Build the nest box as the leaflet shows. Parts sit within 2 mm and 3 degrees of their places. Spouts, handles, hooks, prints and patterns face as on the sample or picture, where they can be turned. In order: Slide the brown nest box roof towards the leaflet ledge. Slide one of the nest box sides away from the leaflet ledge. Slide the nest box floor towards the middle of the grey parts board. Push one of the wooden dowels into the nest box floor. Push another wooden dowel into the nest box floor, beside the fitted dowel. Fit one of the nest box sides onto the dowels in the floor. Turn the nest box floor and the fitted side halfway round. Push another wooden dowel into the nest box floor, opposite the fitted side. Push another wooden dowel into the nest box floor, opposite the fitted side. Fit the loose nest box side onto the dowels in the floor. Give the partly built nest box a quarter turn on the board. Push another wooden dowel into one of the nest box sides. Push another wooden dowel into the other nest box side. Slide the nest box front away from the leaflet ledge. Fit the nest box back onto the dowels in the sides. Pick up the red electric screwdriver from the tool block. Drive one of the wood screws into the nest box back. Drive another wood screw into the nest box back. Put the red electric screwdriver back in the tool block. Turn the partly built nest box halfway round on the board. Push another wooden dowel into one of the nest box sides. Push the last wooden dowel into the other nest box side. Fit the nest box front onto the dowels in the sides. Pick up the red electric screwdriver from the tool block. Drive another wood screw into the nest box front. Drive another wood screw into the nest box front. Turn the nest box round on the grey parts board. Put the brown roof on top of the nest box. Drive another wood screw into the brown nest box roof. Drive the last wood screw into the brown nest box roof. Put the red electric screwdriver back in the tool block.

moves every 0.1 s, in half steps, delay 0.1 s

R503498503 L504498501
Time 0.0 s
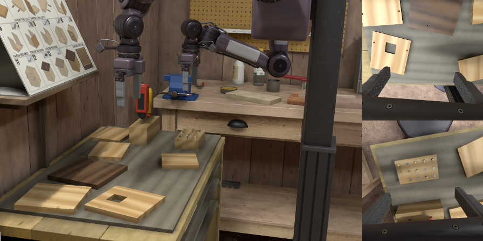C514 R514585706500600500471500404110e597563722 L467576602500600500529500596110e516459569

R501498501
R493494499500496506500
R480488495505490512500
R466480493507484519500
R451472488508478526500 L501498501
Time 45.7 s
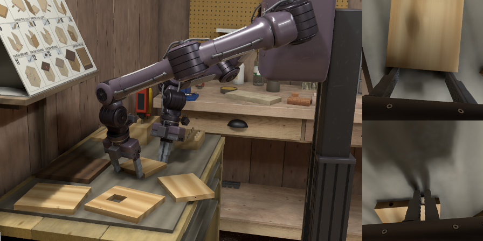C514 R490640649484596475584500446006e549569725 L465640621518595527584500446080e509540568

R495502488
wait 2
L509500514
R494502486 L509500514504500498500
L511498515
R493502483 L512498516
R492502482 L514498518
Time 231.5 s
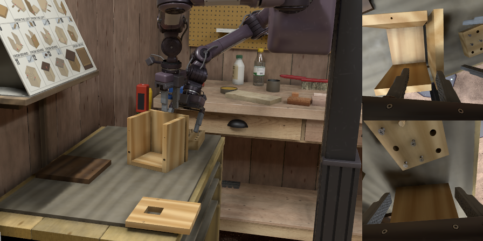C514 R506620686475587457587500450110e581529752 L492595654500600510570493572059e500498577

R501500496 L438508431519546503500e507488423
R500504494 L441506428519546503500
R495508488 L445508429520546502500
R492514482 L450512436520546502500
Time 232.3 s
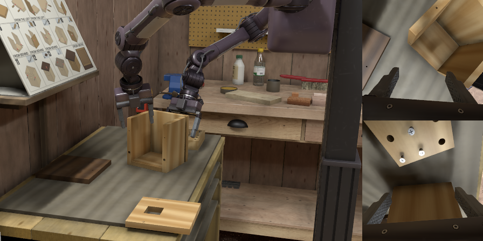C514 R503625681475587457587500450110e577532748 L470602629511594533598485511080e504497556

R488518478 L504576501517546508500
R489516479 L512586508516544509500e494550548
R493512483 L518592513516542509500
R497508489 L523594516516540509500
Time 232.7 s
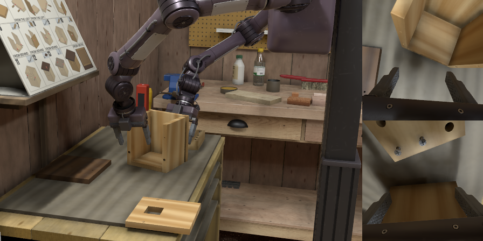C514 R499629676475587457587500450110e573536744 L470619629519590540596491475080e503507563

L526582518513532506500
R501500499 L524564521509522505500
L517538518504510504500
L513518512
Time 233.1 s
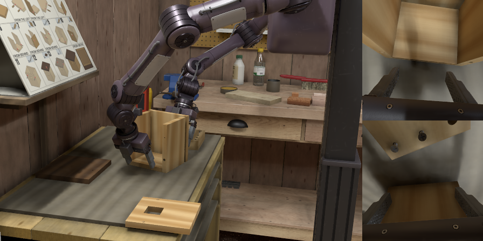C514 R498630675475587457587500450110e572537742 L475638634526587543587499450080e505521575

L507506504
hold
hold
hold
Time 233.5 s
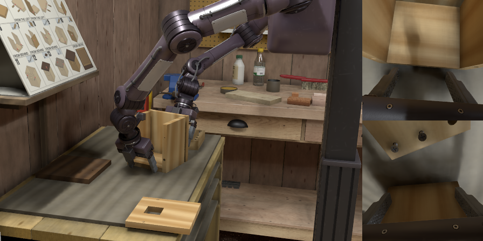C514 R498630675475587457587500450110e572537742 L475640635525587543587499450080e505522575

hold
hold
L501496501
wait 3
R501500496 L504500501
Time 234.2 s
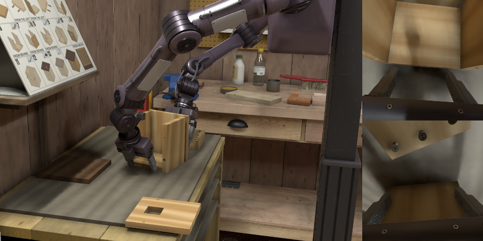C514 R498630675475587457587500450110e572537742 L475639635525587543587499451080e505522575

R500500494
R498502490 L506498503
R495502488 L507498504
R494502486497500500500 L507500504
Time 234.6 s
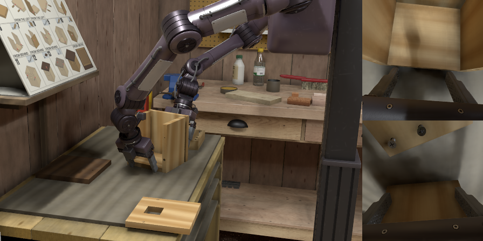C514 R498631673475587457587500450110e571537742 L476640636525587543587499450080e505522576

R495502488 L506500503
R497502489500500500500 L507498504
R498500490 L507498507
R495500490 L509498508
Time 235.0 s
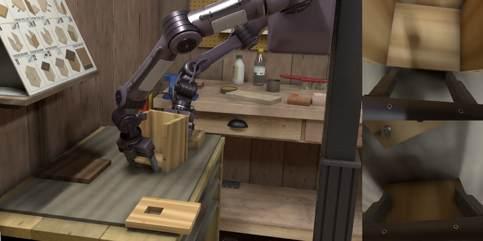C514 R496632671476587456587499450110e570538740 L476640636525587543587499451080e505522576

R494498486 L511498512
R492498482 L514498515
R490498478 L514498518
R492498476 L515496519504502498500
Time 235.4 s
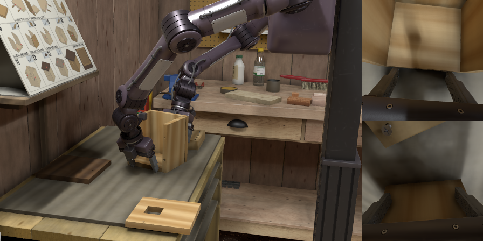C514 R496632671476587458587500450110e569539739 L476640636524588542587499451080e505522576

L515496522
R492498476
hold
L517498520
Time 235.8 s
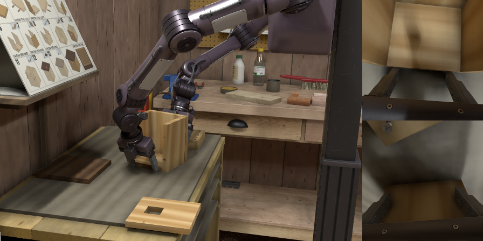C514 R495632670476588458587500450110e568539738 L476640636524588541587500451080e505522576

R494498476
hold
L518498522
R493498475 L518498525
R492498474 L520496526
R490498469 L521496530
R488500468 L523498531
R488500468 L525498536
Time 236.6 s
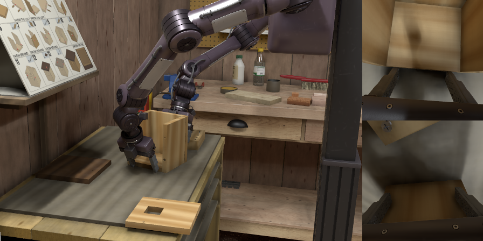C514 R495632670476588459587500450110e568539738 L476640636523588541587500451080e505522576

R488500465
L526496537
hold
hold
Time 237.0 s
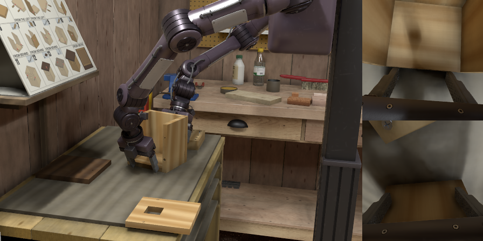C514 R495632670476588459587500450110e567539737 L476640636523589540587500451080e505522577

hold
R488500465 L526496540
R488500462
L528498541
R488500462 L529498542
R487500461
L531496544
hold
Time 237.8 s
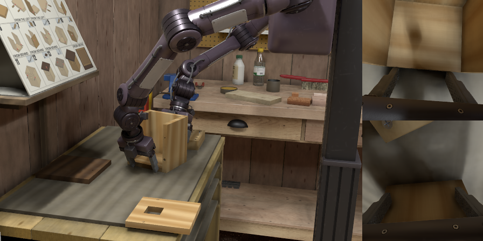C514 R495632670477588459587500450110e567539737 L476640636522589539587500451080e505522577

R488500460
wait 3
R485500460
L532496545
R485500457
L532496548
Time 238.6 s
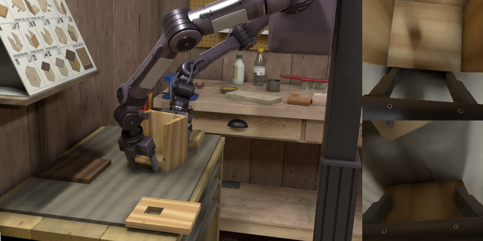C514 R495632670477588460587500450110e567539737 L476640636522589539587500451080e505521577

R486500455e481506480
L534498549
R485500454
hold
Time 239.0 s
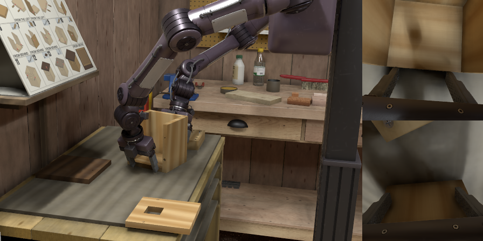C514 R495632670477589460587500450110e566538737 L476640636522590538587500451080e505521577

L534496549
R500500500500500500500 L501498499500500500500
hold
hold
R504498496
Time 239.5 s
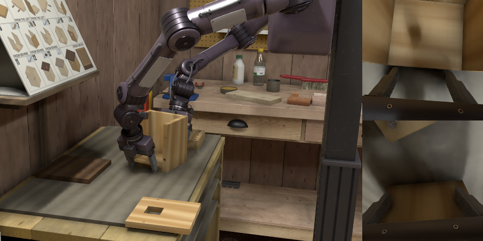C514 R494632670477589461587500450110e566538737 L476640636522590537587500450080e505521577

hold
hold
hold
L501500499
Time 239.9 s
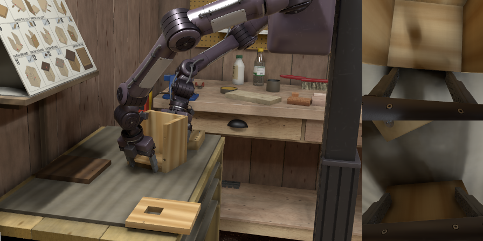C514 R495632670477589460587500450110e566538737 L476640636522590538587500451080e505521576

hold
R504498501 L501496496e504510501
R506492505 L501486490499500501500
R506486514501498501500 L500470482496500502465
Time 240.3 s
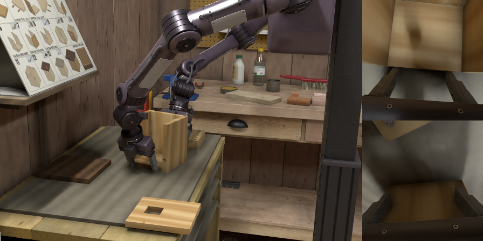C514 R495632671477589460587500450110e567538738 L476639635522590538587500451080e505521575

R503474527506494500500 L501442474493502502500
R494462540508484500460 L507422466489502503500
R477450547516472501500 L516410458485500508500
R469444547518464500500 L529410456484498512500
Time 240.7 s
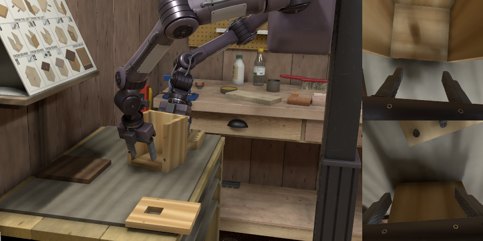C514 R494626677480591462591502458110e566534741 L476626630520593532587499450061e503512568

R464440540518456500500 L541414464481496515500e507426447
R468438530517452502500 L551420482480494517500
R477436522514450502500 L556424510478494518500
R484438518509450502500 L557426535478496515500
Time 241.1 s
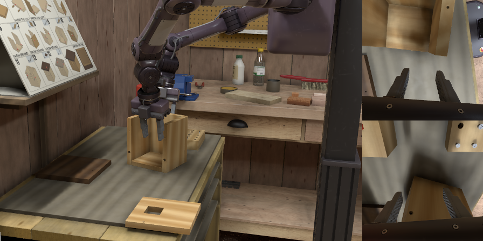C514 R485611685492595471600507497070e554521739 L487606625505598517589504454045e504494555

R488440516506450505500 L555432555478502510500
R491442519505450507500 L550448561480504504500
R494444522505450507500 L544472553486504501500e486486579
R496446523505450507500e480448495 L532492537490504499500e489492563
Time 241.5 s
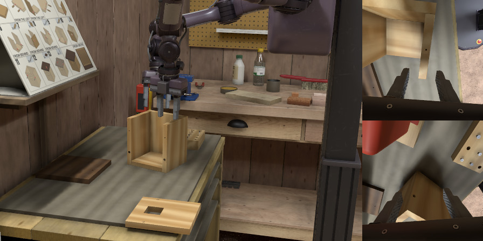C514 R483599689498596472595511530070e550514738 L496595635500600504588502452045e501489566

R494448527505450510500e483442498 L517506518
R493450534506450511500e486446498 L509512502
R488452540508450510500e482444490
R484456545510452509500e482444484
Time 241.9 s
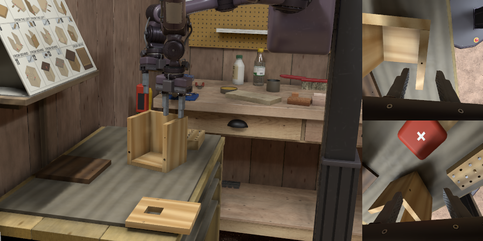C514 R481588697501597476575515564070e548502739 L499596639500600501587500451045e500488574

R477458549513452509500
R473462551516454509500
R467466548520454507500e471452458
R466472544522458506500e469454451
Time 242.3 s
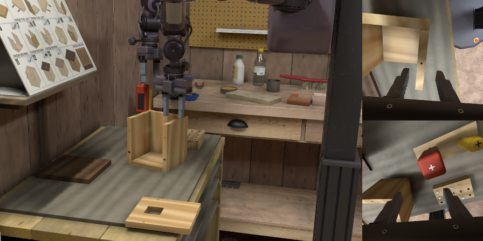C514 R475580708501599487547511588070e545492736 L499596639500600501587500451045e500488574

R468484536517466505500e471480452
R479502524513476504500 L501498499
R492516512509488502500
R499518504
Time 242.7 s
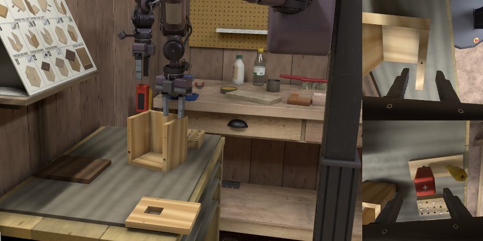C514 R468578715500600499525501597070e540485728 L499596639500600501587500451045e500489574

R503510500500498500500
hold
R504498498
hold
hold
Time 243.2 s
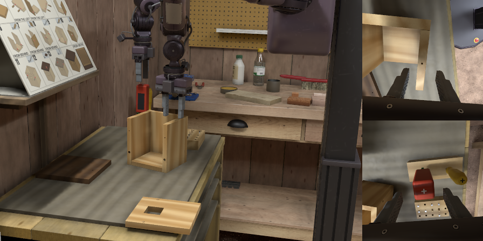C514 R468580715500600499523501597070e539486727 L499596639500600501587500451045e500489574

hold
R503498497 L501500499
R504498496
hold
hold
